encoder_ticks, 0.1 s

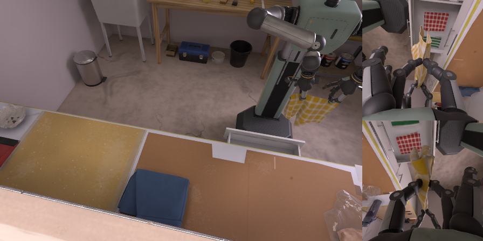R joints 114 31 -103 108 -70 24 -10, 491 -68 1103, -4 22 -98, -100 0 4, 0, tips 0 -7 146, 23 89 140, 0 9 148, -23 78 145. L joints 117 32 -105 109 -69 26 -8, 490 74 1120, -3 -22 -97, 100 2 -3, 0, tips 0 9 146, 23 -77 145, 0 -6 148, -23 -78 145. Torso joints 792. Base. Camera 1449 -506 1979, -59 -13 -79, -23 97 1
3340,2406,872,3277,1249,2316,1934,0,0,-7,146,23,89,140,0,9,148,-23,78,145,3377,2408,857,3283,1259,2339,1956,0,0,9,146,23,-77,145,0,-6,148,-23,-78,145,792,0,0,2048

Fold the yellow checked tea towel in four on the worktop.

3339,2408,871,3273,1249,2317,1929,0,0,19,130,23,89,140,0,-29,122,-23,78,145,3376,2403,856,3276,1259,2341,1954,0,0,-18,130,23,-78,145,0,33,121,-23,-77,146,792,-6,7,2048
